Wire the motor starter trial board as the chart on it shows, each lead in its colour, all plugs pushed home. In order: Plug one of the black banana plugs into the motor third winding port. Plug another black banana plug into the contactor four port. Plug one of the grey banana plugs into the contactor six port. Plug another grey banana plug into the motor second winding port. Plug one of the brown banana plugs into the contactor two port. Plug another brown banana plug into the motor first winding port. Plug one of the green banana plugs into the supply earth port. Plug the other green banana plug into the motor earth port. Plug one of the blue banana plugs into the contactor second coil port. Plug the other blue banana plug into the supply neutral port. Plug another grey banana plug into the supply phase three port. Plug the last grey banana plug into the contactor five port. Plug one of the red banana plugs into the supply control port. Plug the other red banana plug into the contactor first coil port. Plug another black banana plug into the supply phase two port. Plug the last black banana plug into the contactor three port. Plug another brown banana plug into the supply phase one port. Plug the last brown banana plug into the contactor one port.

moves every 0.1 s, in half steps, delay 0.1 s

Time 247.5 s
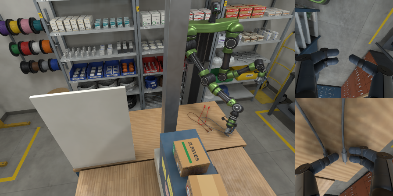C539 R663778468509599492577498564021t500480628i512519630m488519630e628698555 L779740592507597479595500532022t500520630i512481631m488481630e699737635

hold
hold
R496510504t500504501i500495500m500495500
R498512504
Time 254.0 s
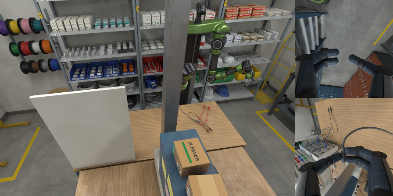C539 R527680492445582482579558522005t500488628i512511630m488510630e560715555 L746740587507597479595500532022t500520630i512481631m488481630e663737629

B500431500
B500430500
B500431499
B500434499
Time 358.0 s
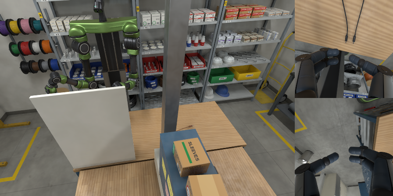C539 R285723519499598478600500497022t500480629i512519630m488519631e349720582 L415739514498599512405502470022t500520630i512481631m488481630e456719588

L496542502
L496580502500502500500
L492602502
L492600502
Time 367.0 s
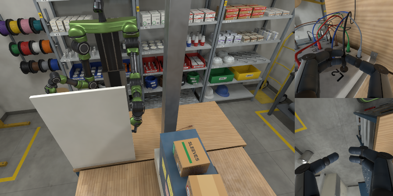C539 R285723519499598478600500497022t500480629i512519630m488519631e349720583 L451731437431570481571570502005t500512627i512490629m488490630e468691533

L502498496
hold
hold
hold
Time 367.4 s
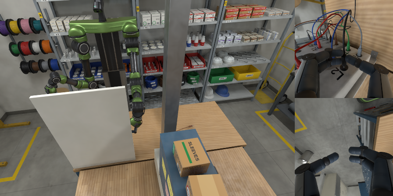C539 R285723519499597478600500497022t500480629i512519630m488519631e349720583 L452731436431570481571570502005t500512627i512490629m488490630e468689532

L502498494t500487492i500510494m500513493
L504498488t500487491i500511494m500513492
L506496482t500487491
L506498482m500514492
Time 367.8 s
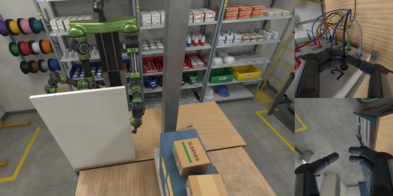C539 R285723519499598478600500497022t500480629i512519630m488519631e349720583 L452731435431570481571570502004t500511627i512490629m488490630e468689531

L505496478
L505496476
hold
hold
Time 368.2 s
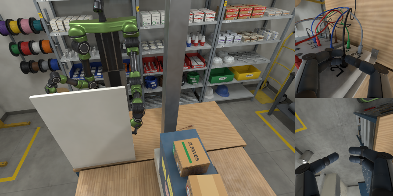C539 R285723519499597478600500497022t500480629i512519630m488519631e349720583 L452731433431570482571570502003t500510626i512491629m488489631e468686528

L502496492
L502498498t500489494i500510495m500513493
Lt500491496i500508496m500511494
L500498498t500493497i500506497m500509495
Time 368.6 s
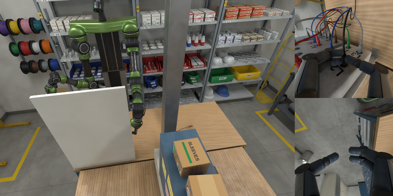C539 R285723519499597478600500497022t500480629i512519630m488519631e349720583 L452731433431570481571570502003t500510626i512491629m488490631e468686529

L500498498t500496499i500504498m500507496
Lt500498500i500502499m500505497
Lt500500501i500501499m500504498
Lm500504498
L498500498500502500500t500500501i500501500m500503499
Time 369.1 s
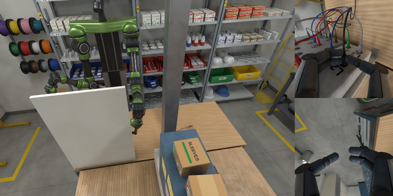C539 R285723519499597478600500497022t500480629i512519630m488519631e349720582 L452730433432570481571570502005t500512627i512490630m488489631e468686529

L498500500t500503501i500497500m500499499
L498500502t500506502i500493501m500494500
L498500504500500500500t500507502i500492501m500493500
Lt500506501m500493500
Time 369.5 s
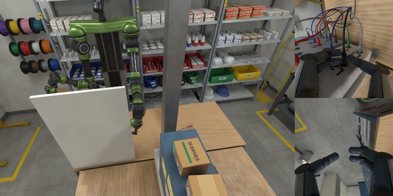C539 R285723519499598478600500497022t500480629i512519630m488519631e349720583 L452730433431570482572570501010t500514628i512487630m488488631e468686529

L500496508t500503500i500497500m500496500
L500496514
L501494524
L501494538
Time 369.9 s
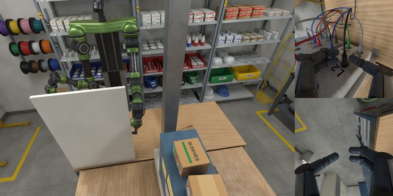C539 R285723519499598478600500497022t500480629i512519630m488519631e349720583 L452730434432571481572570501021t500520629i512482631m488481631e468687530

L501492554
L500490572
L500488586
L496488596500492504500
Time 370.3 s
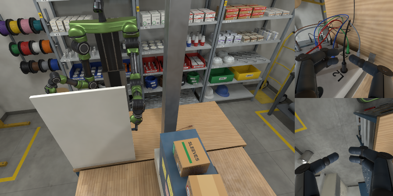C539 R285723519499598478600500497022t500480629i512519630m488519631e349720583 L452729443432571481572570501021t500520629i512482631m488481631e468694536

L489494598502478508500
L478504593502458514500
L466516583505438520500
L456526573507422526500
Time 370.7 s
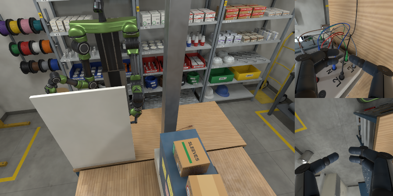C539 R285723519499598478600500497022t500480629i512519630m488519631e349720583 L450729458432568471567573513021t500520629i512482631m488481631e466705551

L452532565511414528500
L450532559513412530500
L449532555515414528500
L451532553517414528500
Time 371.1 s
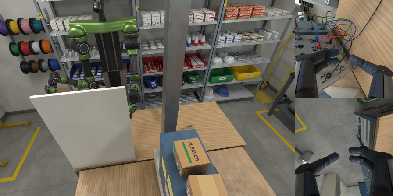C539 R285723519499598478600500497022t500480629i512519630m488519631e349720583 L443733467442561446545579541021t500520629i512482631m488481631e462715571

L451530553519416528500
L453530553521418527500
L453528551523420527500
L453528549525420527500
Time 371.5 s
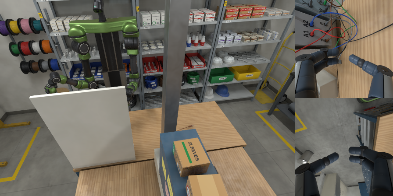C539 R285723519499598478600500497022t500480629i512519630m488519631e349720583 L434739476467561428501577564021t500520629i512482631m488481631e459719586

L453528547527420527500
L453528547527420527500
L455528549527420527500
L453528549529418529500
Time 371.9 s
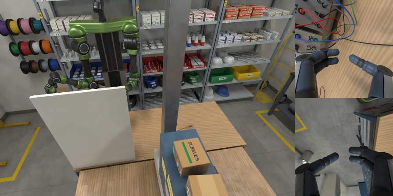C539 R285723519499598478600500497022t500480629i512519630m488519631e349720583 L426744484492569428459564565021t500520629i512482631m488481631e458719592

L453528549531416529500
L451530549533416531500
L451530549535416533500
L451530549539416535500
